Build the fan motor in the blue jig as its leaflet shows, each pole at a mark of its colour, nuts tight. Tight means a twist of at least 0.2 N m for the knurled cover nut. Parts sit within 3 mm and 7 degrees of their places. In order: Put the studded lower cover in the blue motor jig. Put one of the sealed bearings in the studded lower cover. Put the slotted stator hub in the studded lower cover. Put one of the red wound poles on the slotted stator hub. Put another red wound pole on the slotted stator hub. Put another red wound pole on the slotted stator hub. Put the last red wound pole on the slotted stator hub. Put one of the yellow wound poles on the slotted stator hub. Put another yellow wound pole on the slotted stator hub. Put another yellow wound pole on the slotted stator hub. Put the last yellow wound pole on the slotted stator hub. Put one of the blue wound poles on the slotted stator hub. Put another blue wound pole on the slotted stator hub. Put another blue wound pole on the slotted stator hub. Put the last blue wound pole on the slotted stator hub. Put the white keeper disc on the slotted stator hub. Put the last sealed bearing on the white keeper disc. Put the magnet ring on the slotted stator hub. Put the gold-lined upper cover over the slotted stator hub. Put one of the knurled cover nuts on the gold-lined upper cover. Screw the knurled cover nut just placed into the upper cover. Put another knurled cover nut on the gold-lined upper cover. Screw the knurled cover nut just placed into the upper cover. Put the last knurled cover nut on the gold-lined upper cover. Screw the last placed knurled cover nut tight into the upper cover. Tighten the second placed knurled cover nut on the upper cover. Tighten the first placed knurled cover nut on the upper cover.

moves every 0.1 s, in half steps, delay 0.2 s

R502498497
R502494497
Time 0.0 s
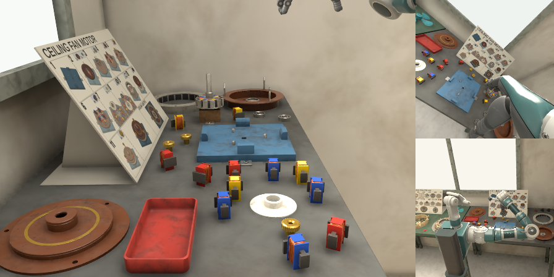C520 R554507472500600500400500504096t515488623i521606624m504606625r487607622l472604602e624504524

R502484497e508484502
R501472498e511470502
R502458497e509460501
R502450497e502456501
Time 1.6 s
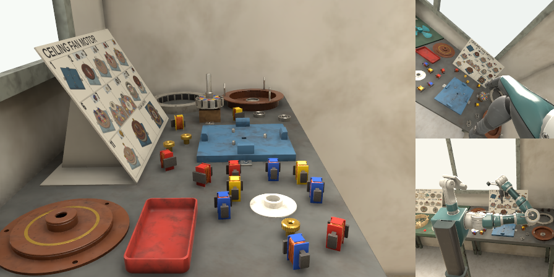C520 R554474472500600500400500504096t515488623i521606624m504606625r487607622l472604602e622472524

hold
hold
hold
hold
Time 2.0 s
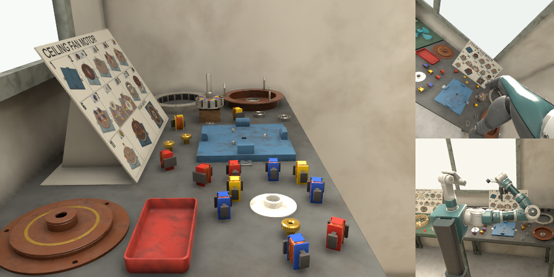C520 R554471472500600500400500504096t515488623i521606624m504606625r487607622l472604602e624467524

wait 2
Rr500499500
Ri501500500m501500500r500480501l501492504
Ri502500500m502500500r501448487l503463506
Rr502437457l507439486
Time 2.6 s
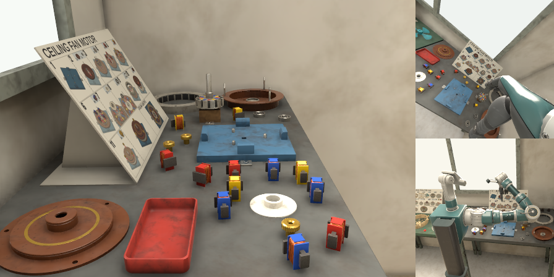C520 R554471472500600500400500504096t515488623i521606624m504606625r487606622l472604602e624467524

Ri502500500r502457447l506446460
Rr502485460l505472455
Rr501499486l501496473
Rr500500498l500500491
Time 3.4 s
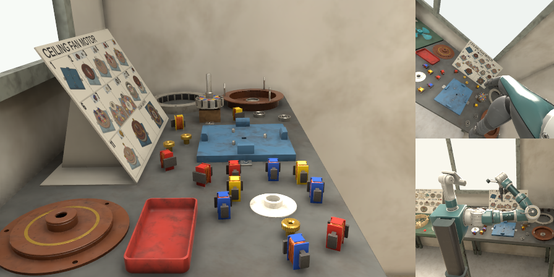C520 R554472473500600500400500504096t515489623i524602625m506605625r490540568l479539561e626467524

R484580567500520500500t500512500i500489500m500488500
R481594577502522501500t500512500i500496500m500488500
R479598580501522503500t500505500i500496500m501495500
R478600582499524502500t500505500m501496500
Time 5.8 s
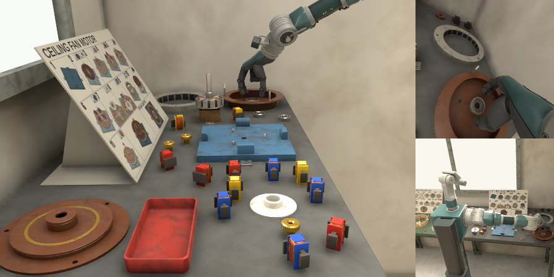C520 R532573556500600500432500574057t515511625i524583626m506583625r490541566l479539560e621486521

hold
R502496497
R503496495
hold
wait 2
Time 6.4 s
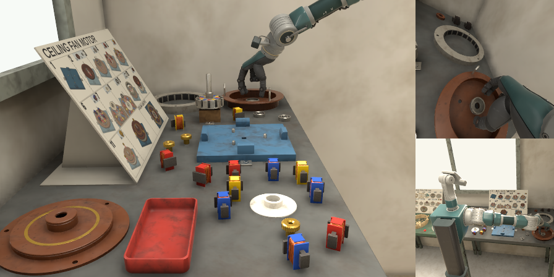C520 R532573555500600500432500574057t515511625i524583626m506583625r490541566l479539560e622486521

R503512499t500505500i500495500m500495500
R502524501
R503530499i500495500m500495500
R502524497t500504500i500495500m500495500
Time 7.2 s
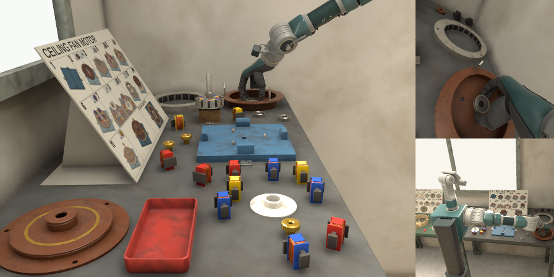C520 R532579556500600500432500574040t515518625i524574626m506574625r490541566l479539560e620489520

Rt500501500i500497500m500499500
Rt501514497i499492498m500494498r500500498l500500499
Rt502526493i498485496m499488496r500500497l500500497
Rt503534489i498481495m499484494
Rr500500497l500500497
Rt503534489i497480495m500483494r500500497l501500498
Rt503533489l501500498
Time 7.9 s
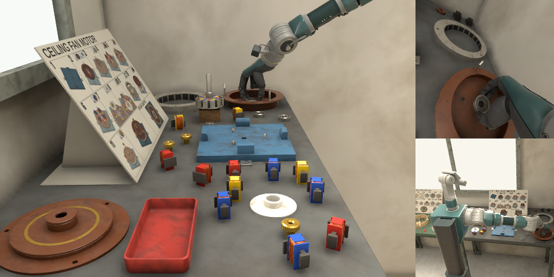C520 R532579556500600500432500574035t515521624i525572625m505571625r490541563l479539557e620489520

Rr500500497l501501498
hold
Rr500500497l500500498
Rl500500498
hold
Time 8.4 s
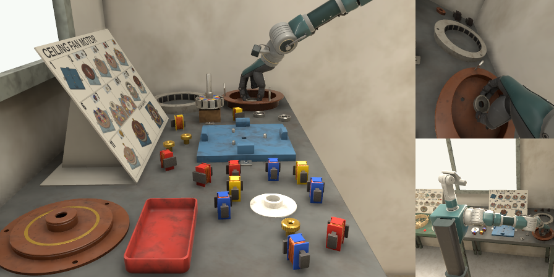C520 R532579556500600500432500574035t515521624i524571626m505571625r491540559l479540553e620489520

Rr499501498l500501498
R504496498
R503488495
R501476487i497480494r500502499l500501499
R497460473
R493440452
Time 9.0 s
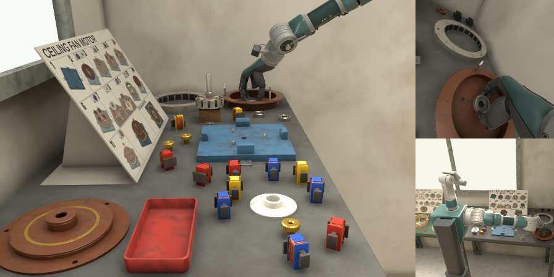C520 R532578555501600500432501574035t515521624i524571626m505571625r490541556l479541551e620488520

R491426432
R489418420
R487418414
R485418413
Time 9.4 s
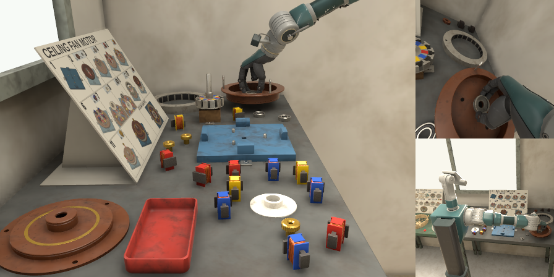C520 R530567545500600500432500574035t515521624i524571626m505571625r490543556l478542551e624482522

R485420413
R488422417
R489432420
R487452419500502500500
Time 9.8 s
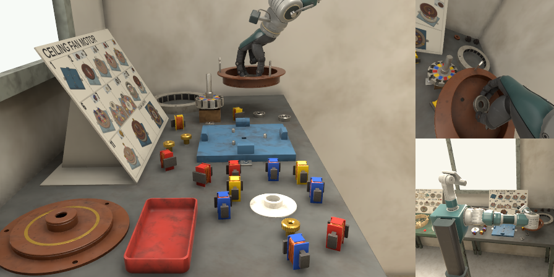C520 R527551527500600500433500574035t515521624i524571626m505571625r490543556l478542551e624479523

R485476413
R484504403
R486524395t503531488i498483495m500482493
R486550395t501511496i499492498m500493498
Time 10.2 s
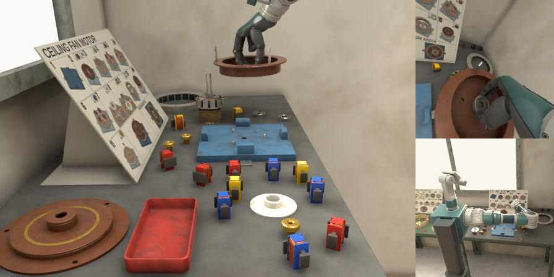C520 R524542510499600501433499575004t516541620i522558622m506561622r490543556l478542551e617483521

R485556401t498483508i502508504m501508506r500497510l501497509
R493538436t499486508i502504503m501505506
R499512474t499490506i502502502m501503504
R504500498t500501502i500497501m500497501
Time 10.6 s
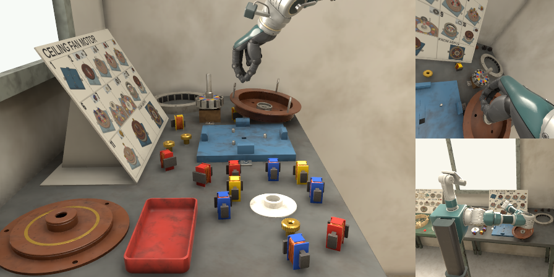C520 R520552489500600500433500574001t516542621i523559624m506557623r490540561l479540555e607493515

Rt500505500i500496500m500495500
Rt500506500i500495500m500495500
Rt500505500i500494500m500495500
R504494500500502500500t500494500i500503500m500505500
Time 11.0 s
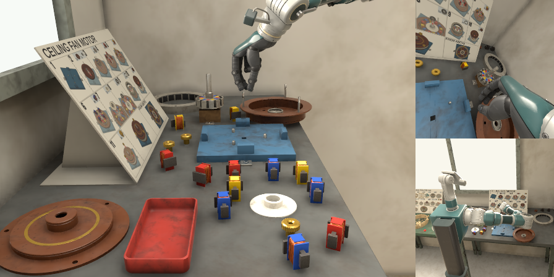C520 R521553489500600500433500575003t515539625i524557625m506556625r490540566l479539559e607493515

R513484510500510500500t500487500i500510500m500512500
R525482521500520500500t500482500i500516500m500517500
R536498534500530500500t500481500i500518500m500518500
R546524545500540500500t500481500i500518500m500518500
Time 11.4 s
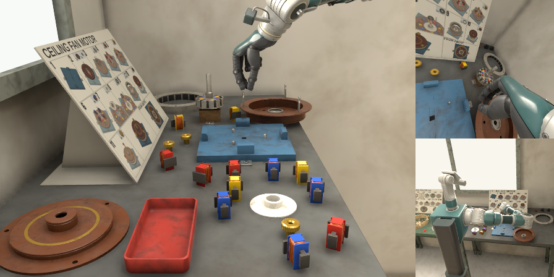C520 R522551490500600500437500578013t515533625i524561625m507561625r490540566l479539559e608492516

R557552558500550500500t500486500i500514500m500513500
R562566565500554500500
R564568565501554498500
R558560556501550498500
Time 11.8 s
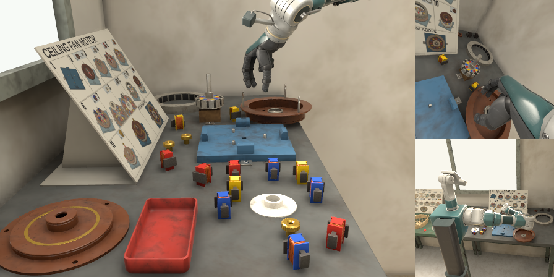C520 R532558501500600500464500593054t515513625i524581626m507581625r490540566l479539559e613492517

R542544543500538500500
R526528527500524500500
R515512511
hold
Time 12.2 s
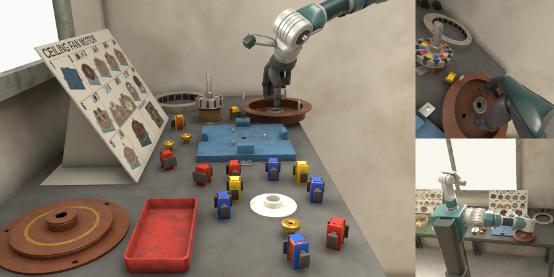C520 R542569512500600500494500600057t515511625i524583626m507583625r490540566l479539559e616494518

hold
hold
R499510497t500504500i500496500m500496500
R499522497t500505500i500495500m500495500
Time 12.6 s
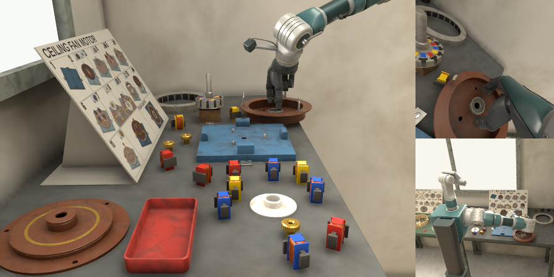C520 R543570513500600500497500600057t515511625i524583626m507583625r490540566l479539559e616494518

R501528498m500495500
R501522498t500504500i500495500m500495500
R502512497502502501500t500504500i500494500m500495500
Rt500504500i500494500m500495500
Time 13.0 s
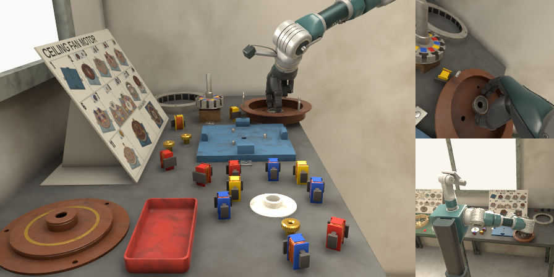C520 R543576513500600500497500600047t515515625i524578626m507577625r490540566l479539559e615496516

R502500497500500500500t500505500i500494500m500495500
Rt500505500i500497500m500499500
Rt500502500i500499500
Rt501513497i499493498m499494498r500501499l500500499
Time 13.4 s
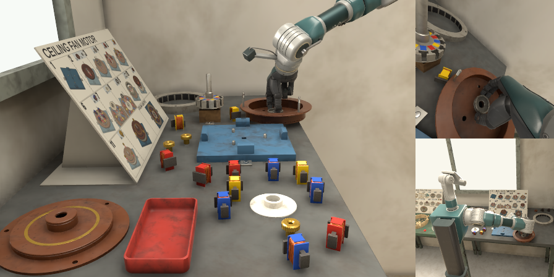C520 R543576513500600500497500600039t515519625i524573626m506573625r490540565l479539559e615497516

Rt502525493i498486497m499487496r500500497l500500498
Rt503535489i498481495m499482494l501500497
R503500499t502533489r500500497
Rt502534489i498481495m500483494r500500497l501501497
Rt502534488r500500497
Rr500500497l500500498
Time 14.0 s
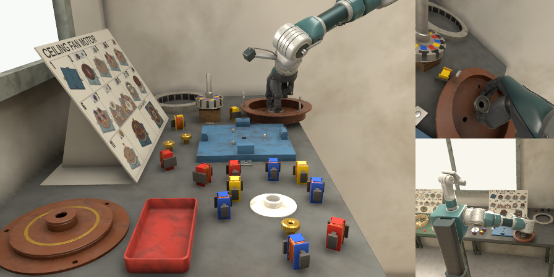C520 R543576513500600500497500600035t516521624i524571625m506571625r490540562l479539556e615497516

Rr500501497l500500498
hold
hold
R501496498r500501498l500501498
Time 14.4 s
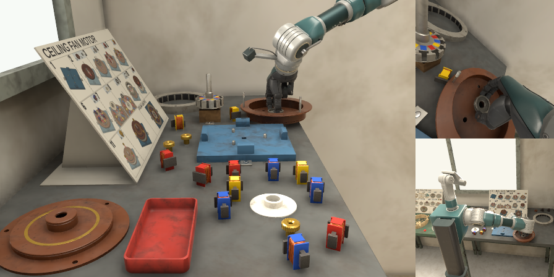C520 R543576513500600500497500600035t516521624i525570625m506571625r490541558l479540553e615497516

R501492498
R501484498t502531491i497484496m500484495
R503476499t501526493i498486497m500487496r499501499l500501499
R501470498t502529491i498485496m499485495
R502468497t503533489i498484495m499483493r499502499
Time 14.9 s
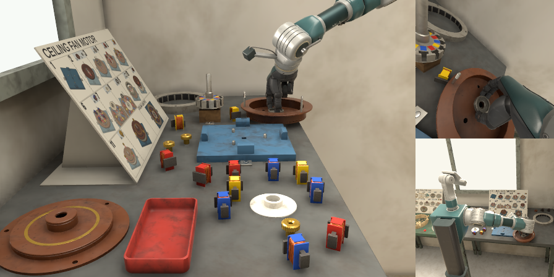C520 R543574513500600500497500600035t515521624i524570626m507572626r490542556l479541551e616496517

R500464496t503534488i497483495m499482493
R501466498
R501474498
R503484499t504534489
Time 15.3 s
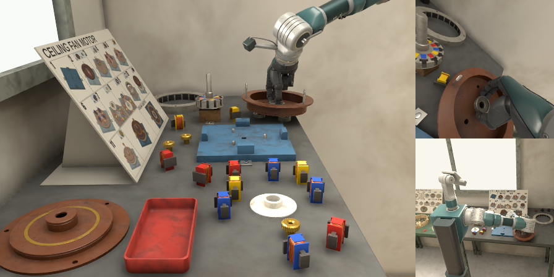C520 R543569512500600500497500600035t515521624i524570625m506572626r490543556l478541551e616494518

R501490498
hold
hold
hold
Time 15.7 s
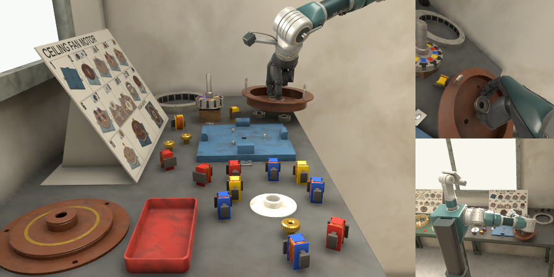C520 R543567513500600500497500600035t515521624i524570625m506572626r490543556l478541551e617492518

R499482490
R493474480500502500500
R483478465500504500500
R476490454499506497500
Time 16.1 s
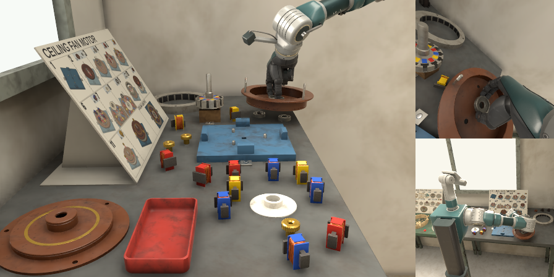C520 R542564511500600500498500600035t515521624i524570625m506572626r490543556l478541551e616492518

R467494442499506497500
R463496432499506497500
R461498427502508497500e433524459
R460498426500508496500e427508458
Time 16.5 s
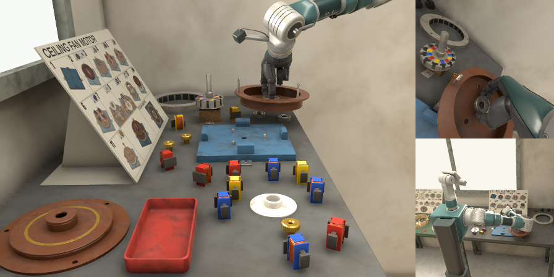C520 R535564500502600499502501600035t515521624i524570625m506572626r490543556l478541551e606499512

R459496428499508497500e427496458
R460496429499508497500e428490456
R461498427499508497500e428488452
R461498427499508497500e429486447
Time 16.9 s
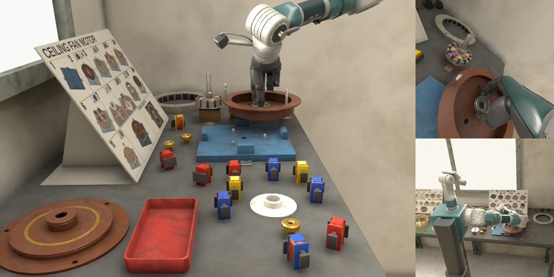C520 R527564485504600499508501600035t515521624i524570625m506572626r490543556l478541551e591499503

R462498430499508497500e433480448
R464496433498508499500e439480446
R471500446498506499500e455490453
R481506461500504500500e469502461
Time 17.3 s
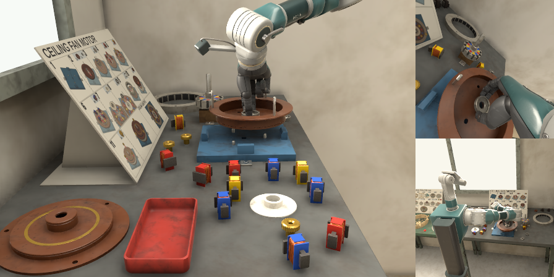C520 R519565472506600498513501599035t515521624i524570625m506572626r490543556l478541551e580497495

R492508482500502500500
R500504493
R503502499
hold
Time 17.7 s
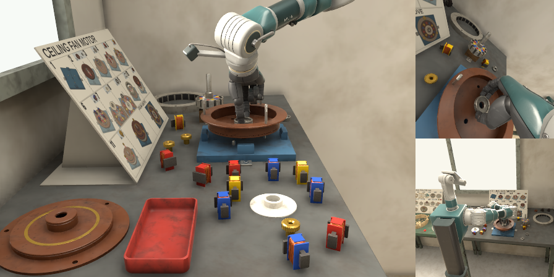C520 R515567465506600498516501599035t515521624i524570625m506572626r490543556l478541551e573496487

hold
hold
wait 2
R503496499
hold
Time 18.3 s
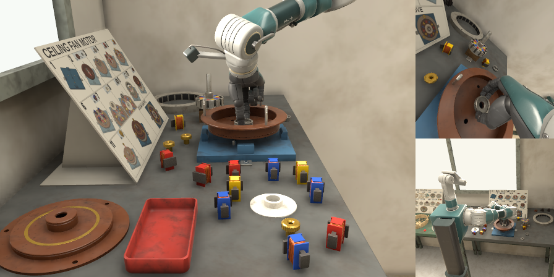C520 R515568465506600498516501599035t515521624i524570625m506572626r490543556l478541551e574497487

hold
R504494498
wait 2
R502498497
R502502497
R502506497
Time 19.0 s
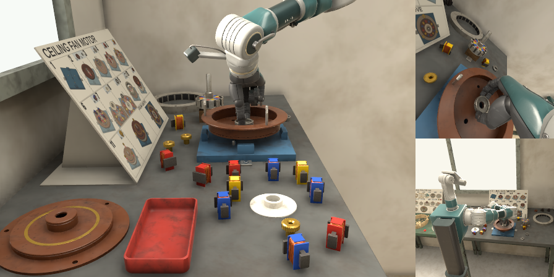C520 R516568465506600498516501599035t515521624i524570625m506572626r490543556l478541551e574497487

R504506498
R504506498
R501506498
R501508498
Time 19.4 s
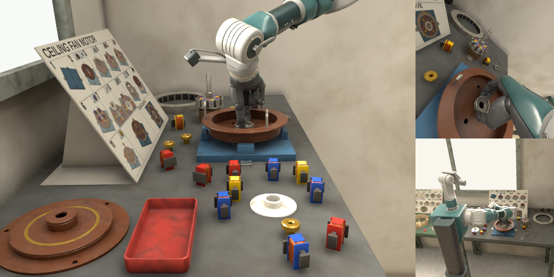C520 R516570465506600498516501599035t515521624i524570625m506572626r490543556l478541551e574498487

R502508497
R502506497
R501504498
R503506499
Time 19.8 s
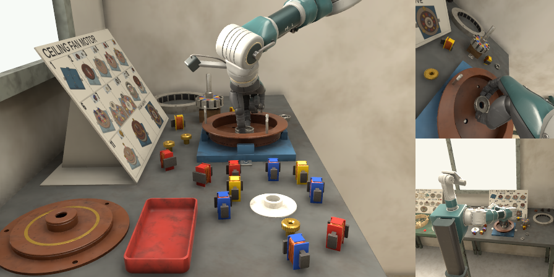C520 R516573465506600498516501599035t515521624i524570625m506572626r490543556l478541551e574499485

R503504499
hold
R505500496
R506504497
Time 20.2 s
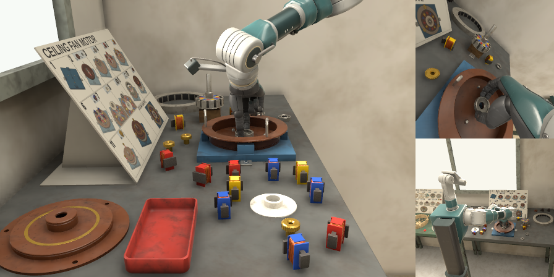C520 R515573465506600498516501599030t517525624i524568625m506571625r490543556l478541551e574499485

hold
hold
hold
hold
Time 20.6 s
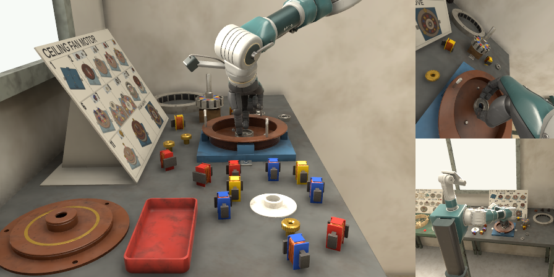C520 R515572465506600498516501599025t518527624i523564624m506570625r490543556l478541551e573499485

hold
R501496498500500500500
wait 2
R504500498t501511496i499491498m500492499
hold
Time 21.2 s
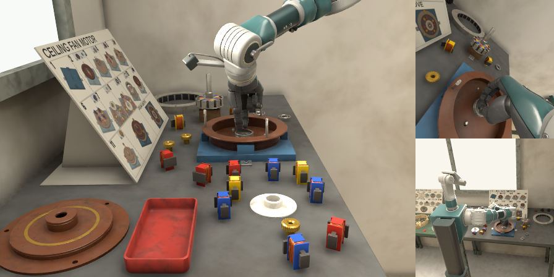C520 R515572465506600498516502599000t517548617i522557622m506556620r490543556l478541551e573499485

Rt501510496i499489497m500494500
R501496498t501513494i499487496m500493498
Rm499493498
Rt501514492i498487495m499493497
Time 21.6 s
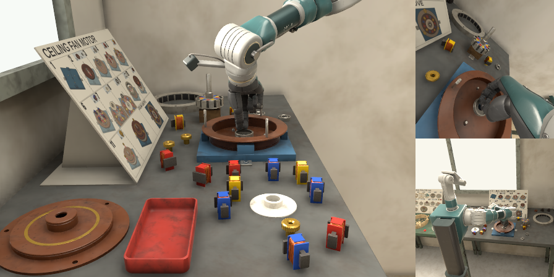C520 R515572465506600498516501599000t517548618i523556623m506552621r490543556l478541551e573498485

Rt501515492i497487495m499493497
hold
R505504499t501510494i498491496m500498499r500500501l500500501
R509510496t499491502i501506501m501512504r500499502l501499503
